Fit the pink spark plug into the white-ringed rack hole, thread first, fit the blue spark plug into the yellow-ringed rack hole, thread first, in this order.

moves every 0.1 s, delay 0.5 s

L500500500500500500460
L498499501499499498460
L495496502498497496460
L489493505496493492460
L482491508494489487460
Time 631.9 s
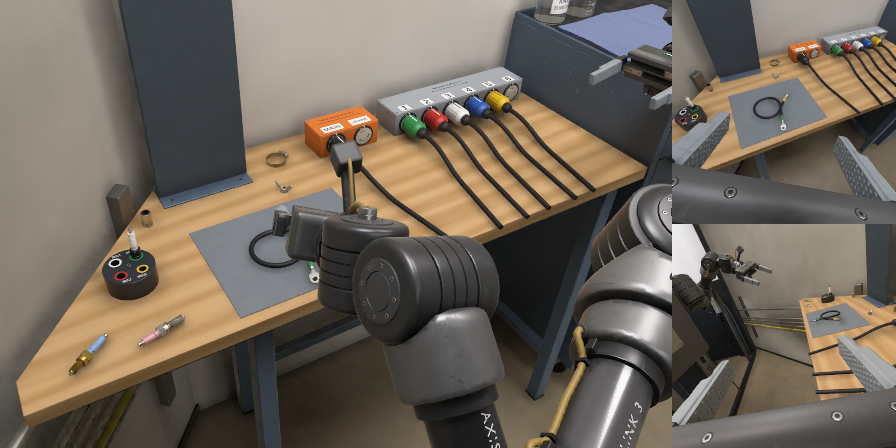C539 R622624497418512444445507583110e727642503 L501617398488549586598521501110e534620295

L475491510492486484461e475459516
L472494511491484483500e478451515
L470499511491482482500e482449517
L470503511492481483500e482456522
L471507511492480484500e483462523
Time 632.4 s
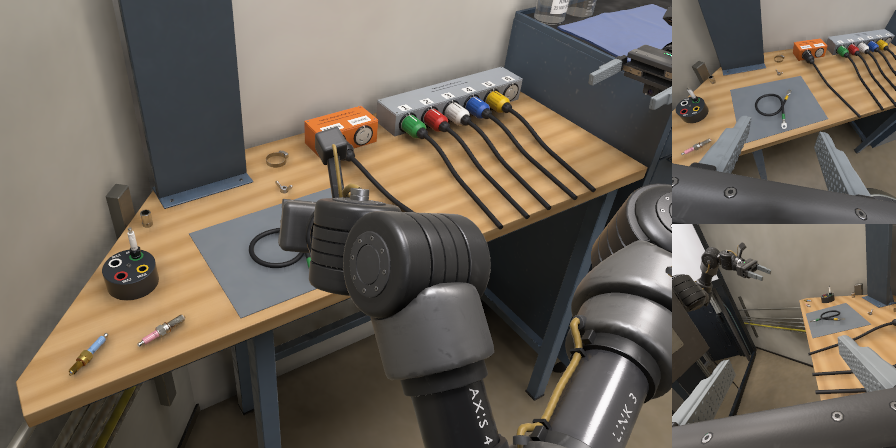C539 R622624497418512444445507583110e727642503 L497615399487554583599512508062e531616296

L471510510492480485500e483466526
L472513509492479486500e484469527
L472515509492478487500e483474529
L473517508492478488500e485475530
L474519508492477489500e487473532
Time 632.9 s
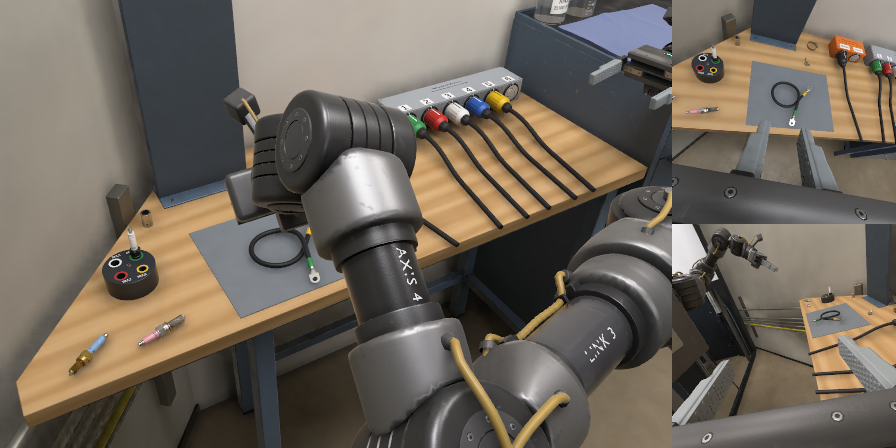C539 R622624497418512444445507583110e727642503 L482614405484571569591485538030e519592305

L474520507492477490500e486479534
L476519507493477491500e485485536
L476521507493476491500e487484537
L476522507493475492500e487486540
L477522507493475494500
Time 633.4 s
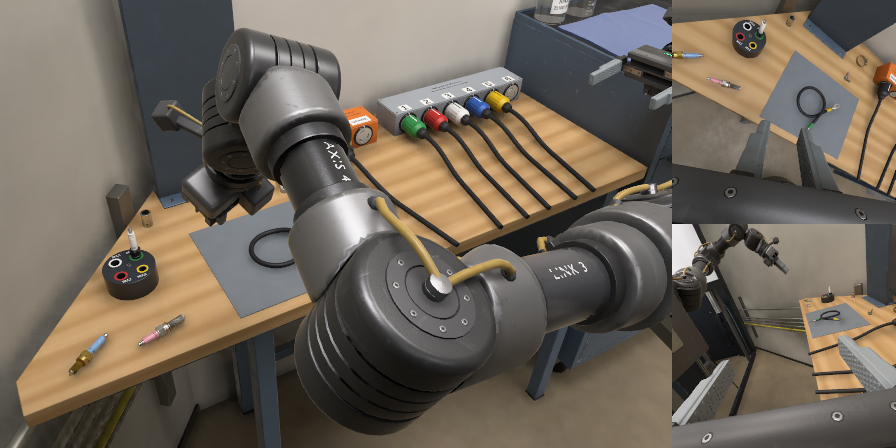C539 R622624497418512444445507583110e727642503 L468622409480585550564473572030e510576320

L478523507493475495500
L478523506492475496500
L478523505492475497500
L479524506493474498500
L479524507493474499500
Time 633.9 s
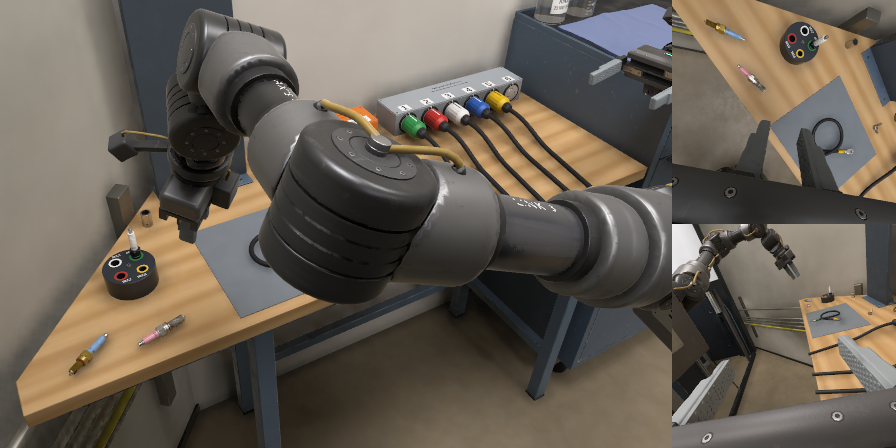C539 R622624497418512444445507583110e727642503 L455633413479593528522477595030e503567340

L478524506493474500500
L479524506493475501500
L480523507493476502500
L481521507494477503500
L484517505495482503500
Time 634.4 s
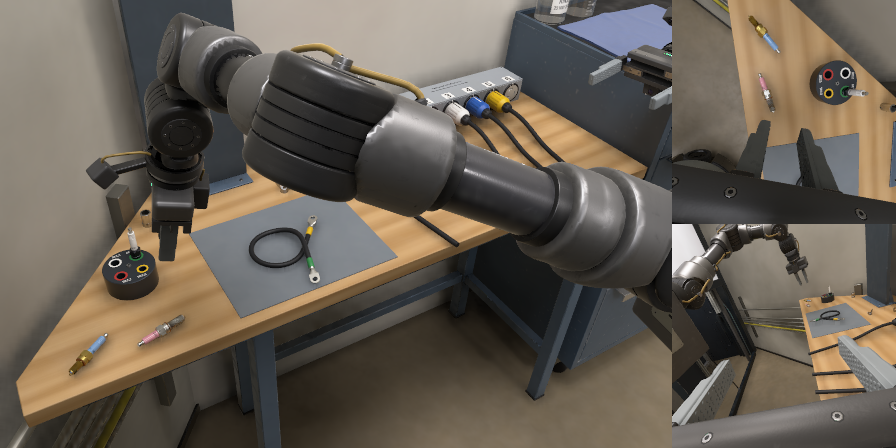C539 R622624497418512444445507583110e727642503 L443645417477597505475489596030e498565364

L489512503496488502500
L494506502498493501500
hold
hold
hold
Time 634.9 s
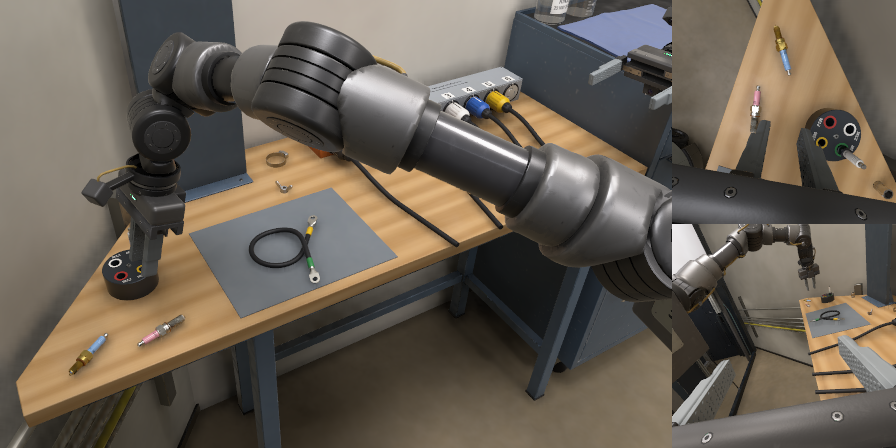C539 R622624497418512444445507583110e727642503 L432657420478596483436499577030e496572394

hold
L502501496501500499500
L504503492503500497500
L507507486506500494500
L508511481509501491500
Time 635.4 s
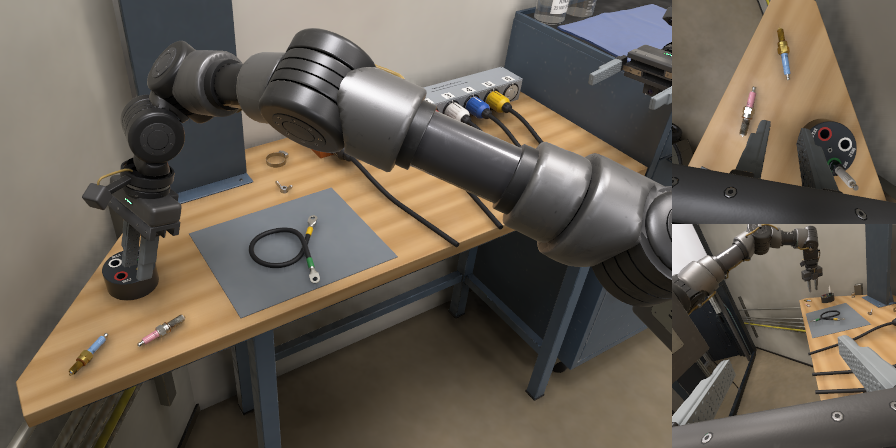C539 R622624497418512444445507583110e727642503 L430659421478595478430500571030e497578403

L508517478511501489500
L506522479512501488500
L503526483512501488500
L501528487511501488500
L500526492510500490500
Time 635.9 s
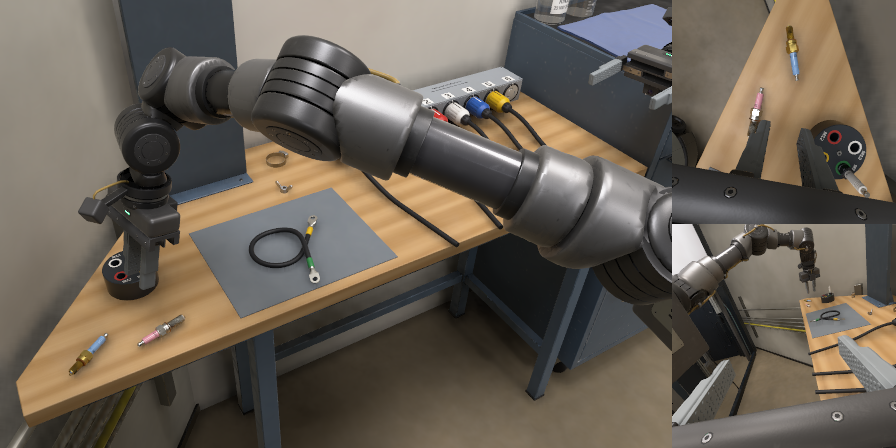C539 R622624497418512444445507583110e727642503 L432661417484597484430500571030e495577397

L500522495508500492500
L501515498506500494500e498512499
L501508499
L501503500502500499500
hold
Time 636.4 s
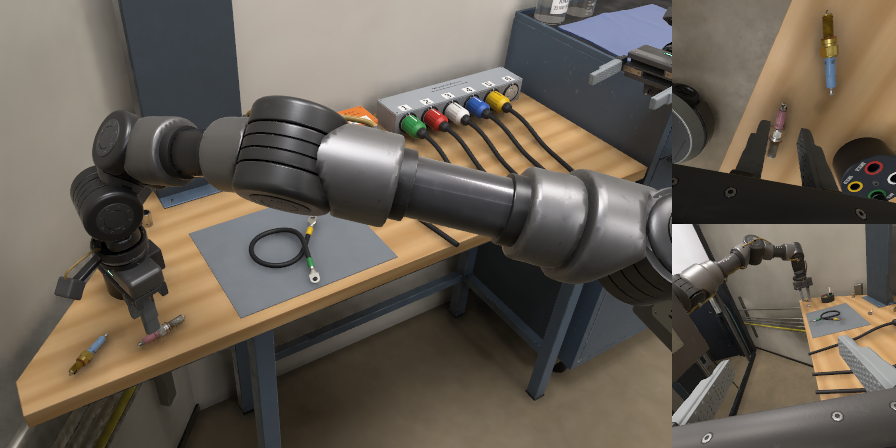C539 R622624497418512444445507583110e727642503 L434674408505600504431500573030e491585384

hold
hold
L500501500
L500502500
hold
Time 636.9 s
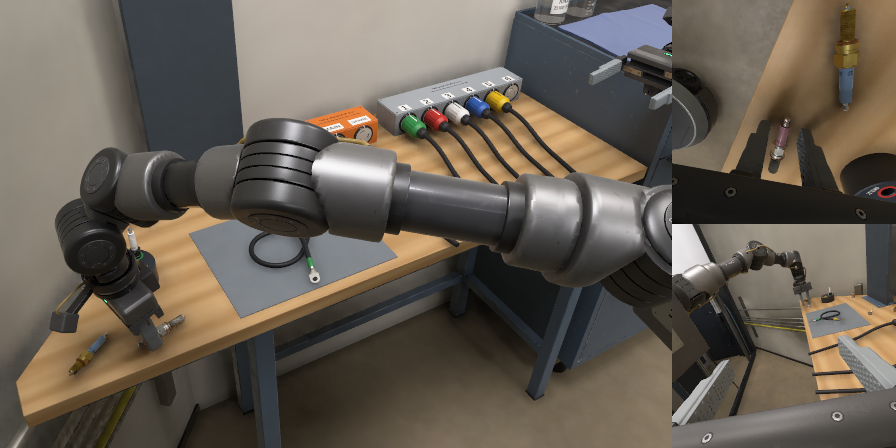C539 R622624497418512444445507583110e727642503 L434680407513598512432500573030e490592383

Le500498499
L500500500500501500470
L500500500
hold
hold
hold
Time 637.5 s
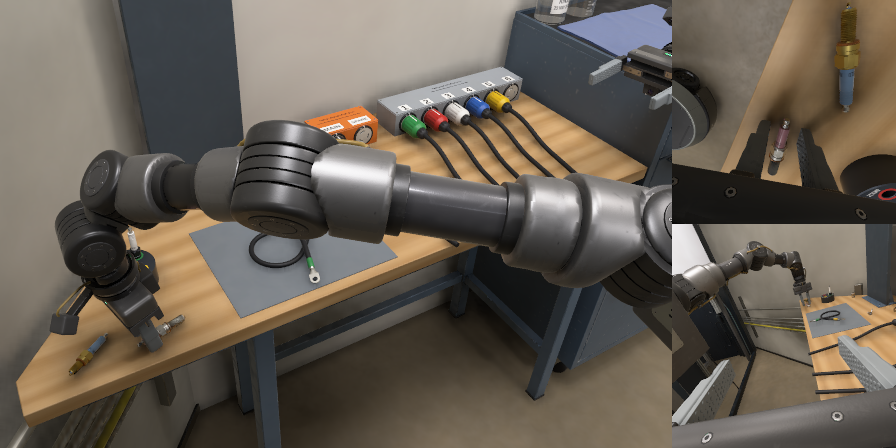C539 R622624497418512444445507583110e727642503 L434680407513598512431500573030e489592383

hold
L500499500
L500495500
L500490500500501501500
L500485501502503503500
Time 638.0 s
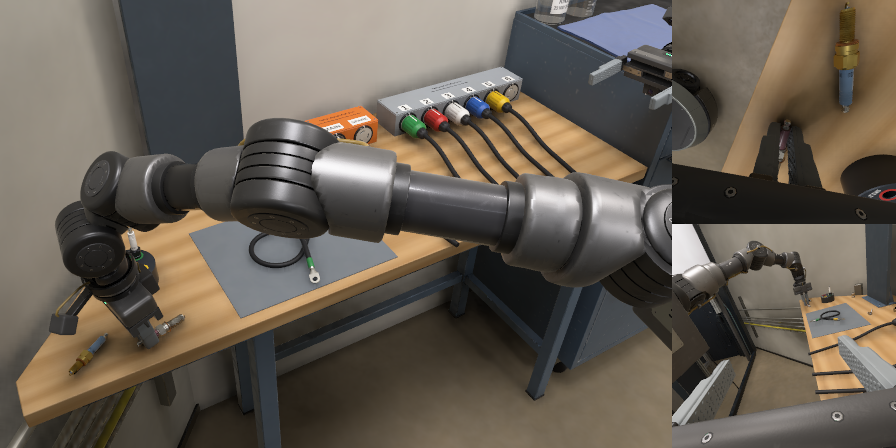C539 R622624497418512444445507583110e727642503 L434681407513598512432500573010e489592383

L500481502505505505500
L499481503507508508500
L497484504508511511500
L496486505508512512500
L496487507509512513500
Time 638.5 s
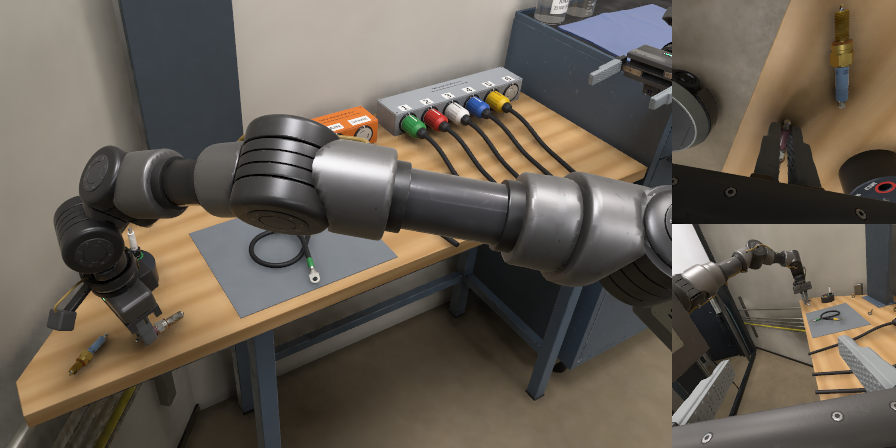C539 R622624497418512444445507583110e727642503 L434678407512599512433499574009e490590383

L496488507508512514500e504501464
L496489508507512514500e505505466
L495489508507512515500e504509470
L495490509507512515500e504510473
L495490510506511516500
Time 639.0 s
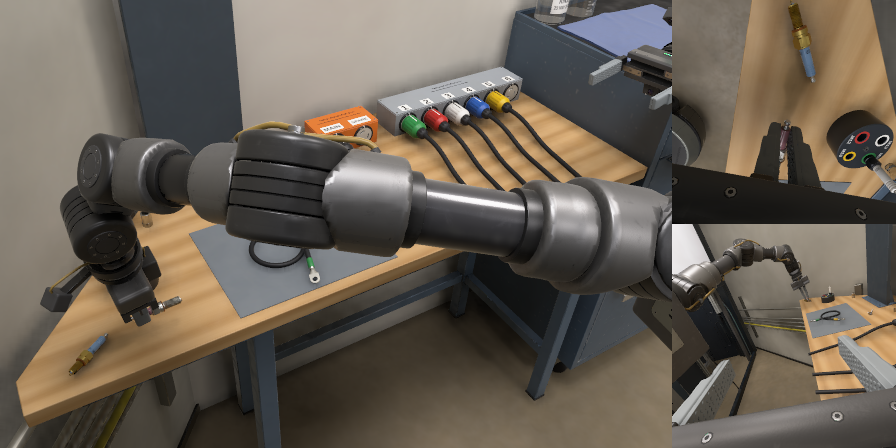C539 R622624497418512444445507583110e727642503 L432669409498597524449478583009e491584368

L495490510505510516500
L494490510505510516500
L494490510505510516500
L494491510504510517500
L493490510503510518500
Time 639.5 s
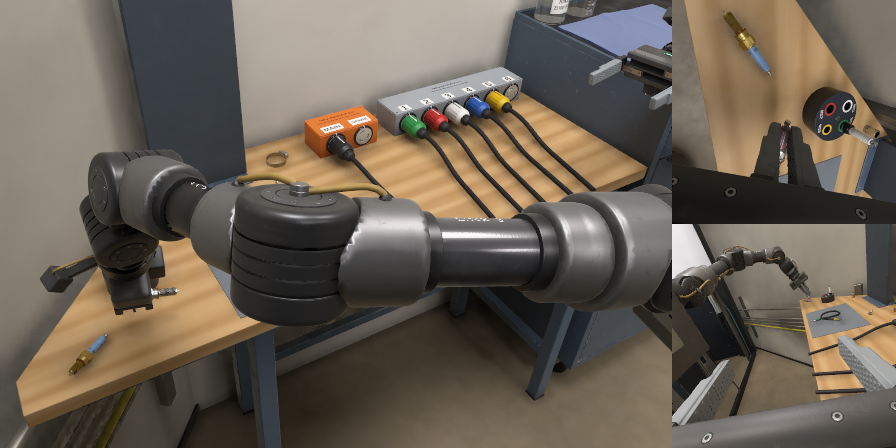C539 R622624497418512444445507583110e727642503 L430664413480590539477457587009e493586351

L494491510503509518500
L494492511503508518500
L493492511502508518500
L493492510502508518500
L494493510502507518500
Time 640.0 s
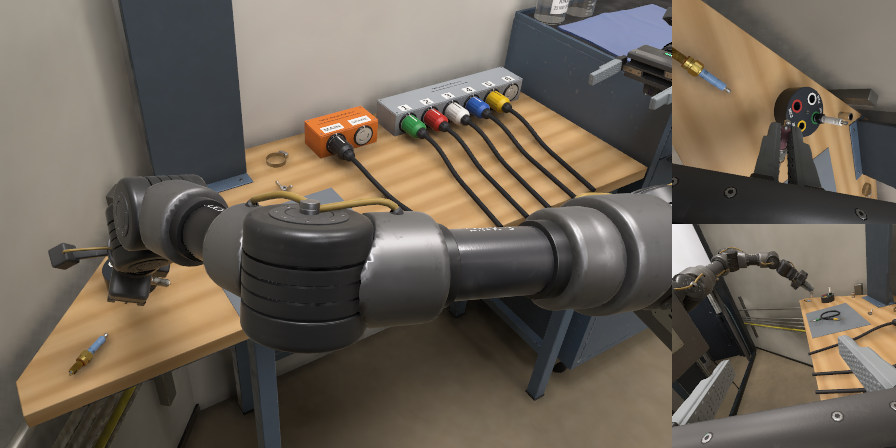C539 R622624497418512444445507583110e727642503 L427659419462577551508448585009e496585342

L494493511501506519500
L494494511500505519500
L494495511500505519500
L493496511500505520500
L492495512500504520500
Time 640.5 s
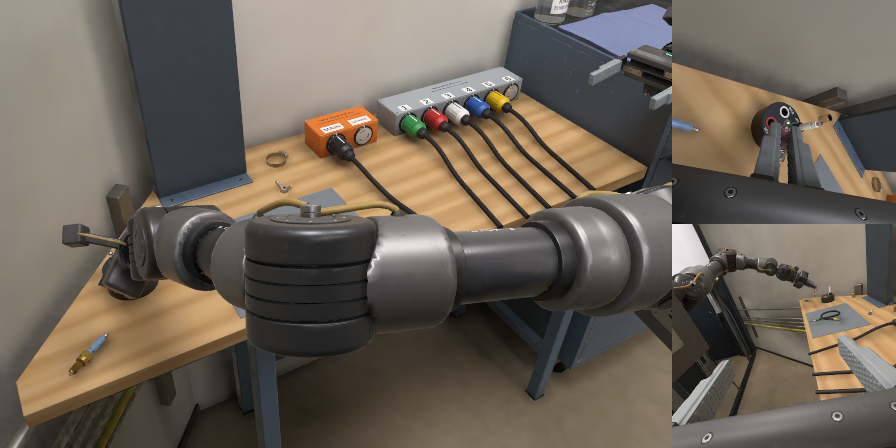C539 R622624497418512444445507583110e727642503 L423655424448561560537452580009e497584340

L493496512499503520500
L493497512499502520500
L493499512499502519500
L493500512499501519500
L493505512499501516500
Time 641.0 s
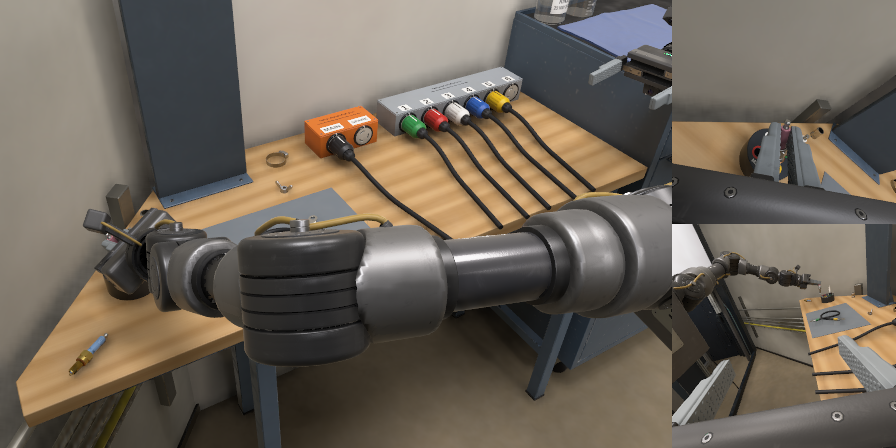C539 R622624497418512444445507583110e727642503 L420653430436540566558469575009e495589341

L493509512499500512500
L495510509499500507500
L497508505
L499504502500500501500
hold
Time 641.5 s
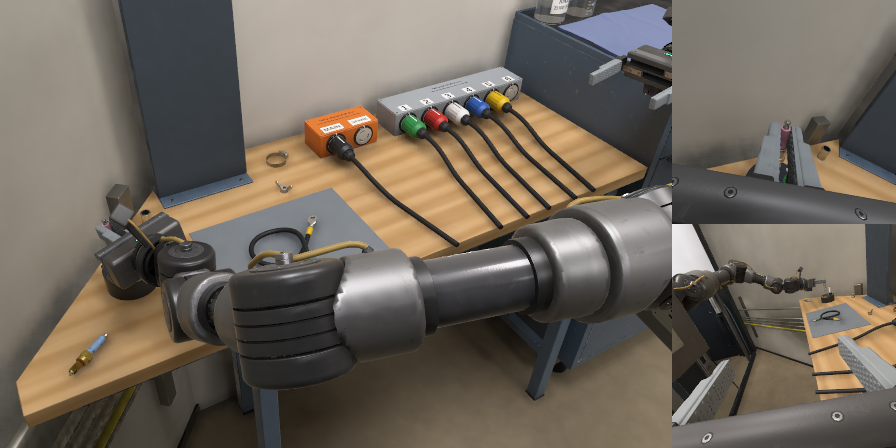C539 R622624497418512444445507583110e727642503 L416652437429518568568493573009e493601345

hold
hold
L501502501
L501504501
L500506500
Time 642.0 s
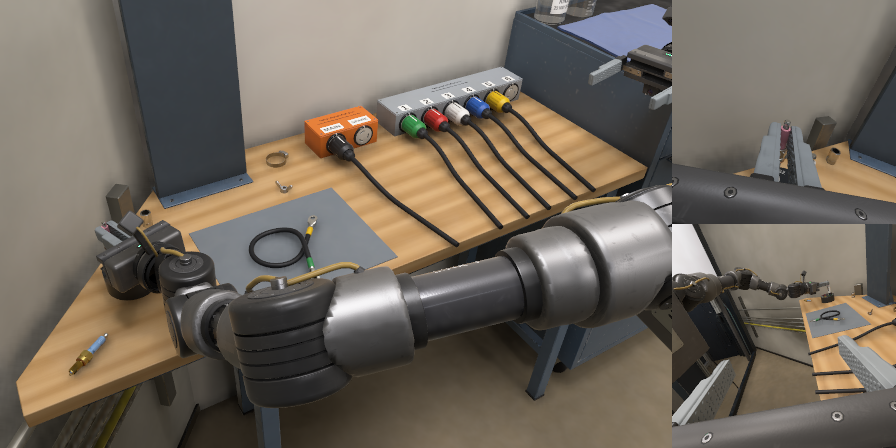C539 R622624497418512444445507583110e727642503 L414656440427512568568500573009e492611349

L500506499
L500506500
L500505500
L500505500
L500506500
L500506500
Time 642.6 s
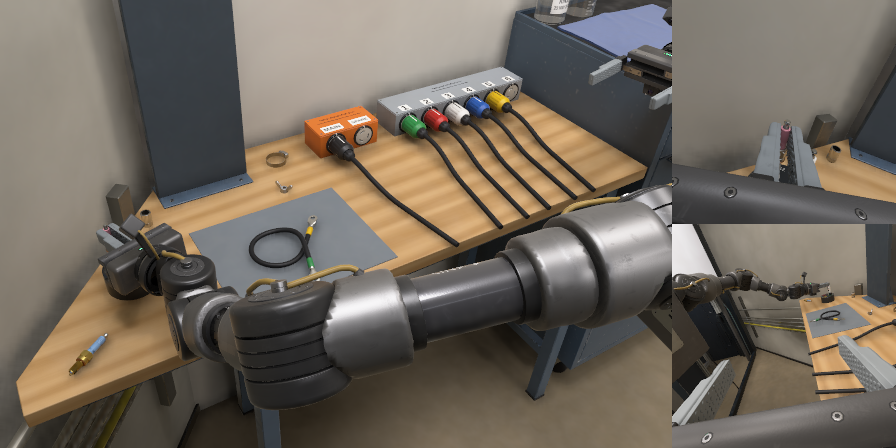C539 R622624497418512444445507583110e727642503 L414658440427512568568500573009e492613349

L500506500
L500505500
L500505500
L500505500
L501506500
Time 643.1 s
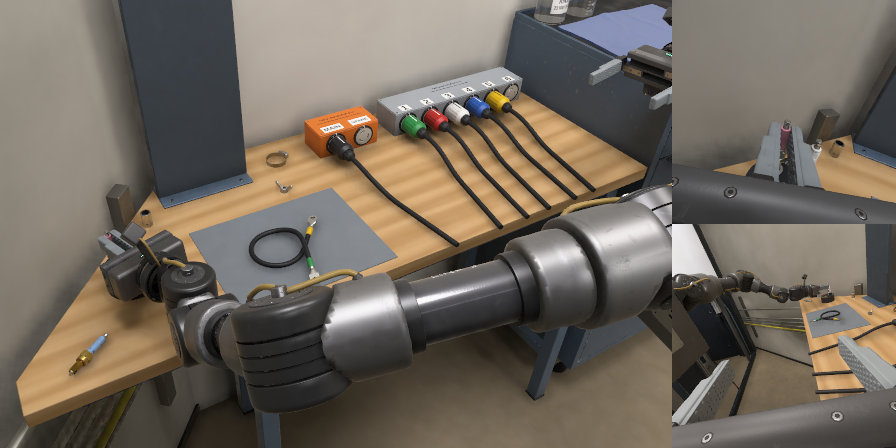C539 R622624497418512444445507583110e727642503 L414661440427512568568500573009e492615350

L501505500
L500504500
L500505500
L500506500
L500508500
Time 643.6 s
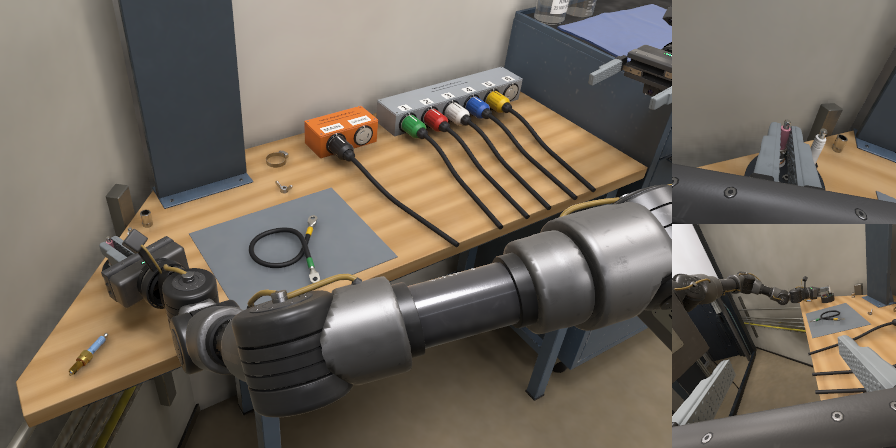C539 R622624497418512444445507583110e727642503 L414664440427512568568500573009e492618351

L500509500
L500509500
L500509500
hold
hold
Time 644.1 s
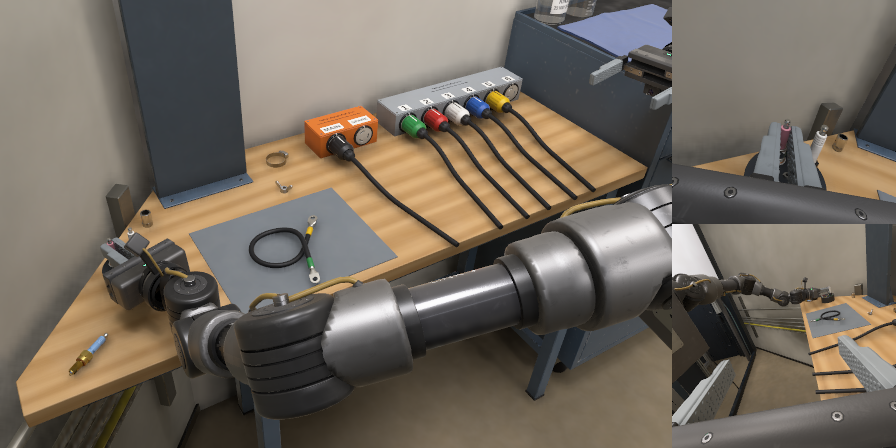C539 R622624497418512444445506583110e727642503 L414665440427511568568500573009e492619351

L500501500500500499500
hold
hold
hold
hold
hold
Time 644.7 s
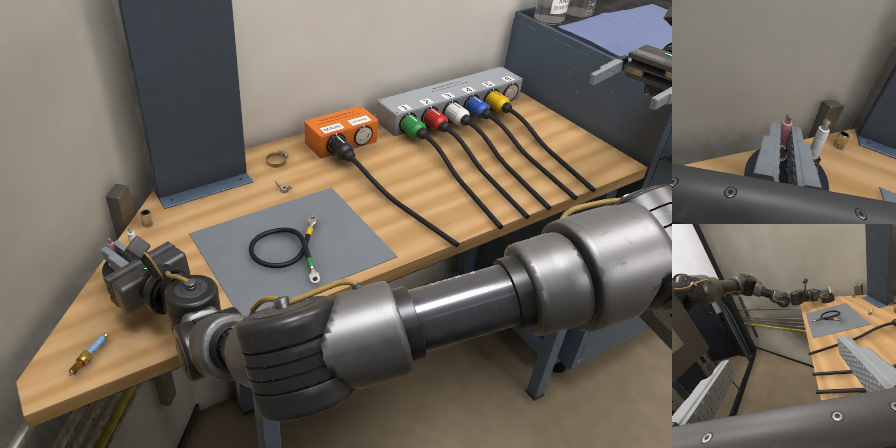C539 R622624497418512444445506583110e727642503 L414666440427511568568500573009e492621352

L500501500499500499510
L500502500499500499508
hold
L500501500
L502500499
L504499497
L509496492499500500500
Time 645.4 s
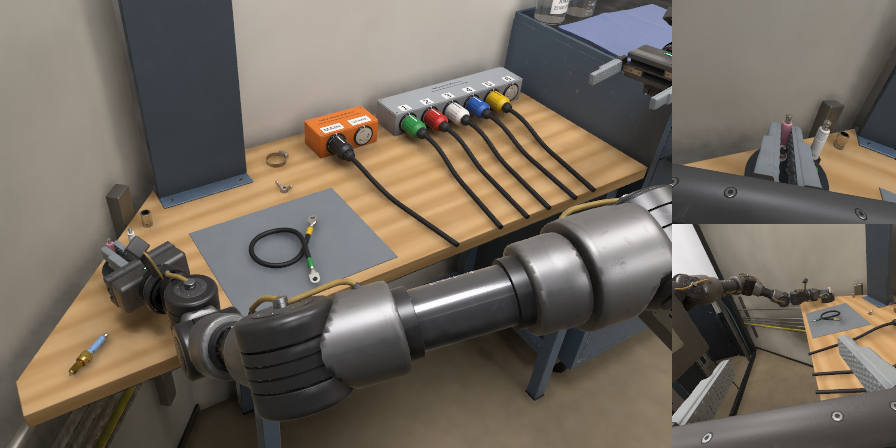C539 R622624497418512444445507583110e727642503 L414666440427512568568500573011e492620351

L514491485498500500500
L518488481494500500505
L518486481489500500500
L515487482483500500500
L511490484477500500500
